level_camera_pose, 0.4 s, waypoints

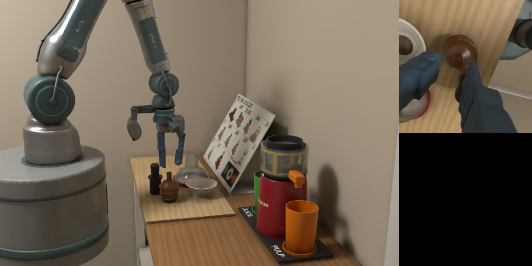R -108 472 1441, 0 100 -1, -98 0 -20, 30. Camera 610, 0 25 97, 100 0 0
R473618610500600499402500480030

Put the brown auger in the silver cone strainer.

R473628611500600500402500480030
